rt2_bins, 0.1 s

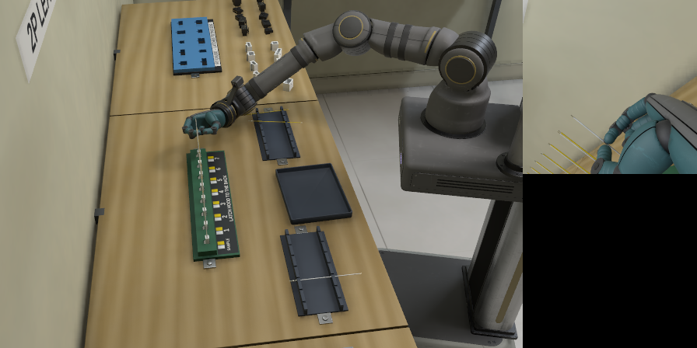R 617 201 904, -28 95 14, 96 29 -4, 0, tips 15 30 91, 16 47 92, 6 38 54. Base. Camera 323 1222 1647, 12 -77 -63, -99 -16 0

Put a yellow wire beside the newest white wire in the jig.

0 116 122 128 128 128 128 233 128 129 128 128 128 128 128 128 128 128 128 128
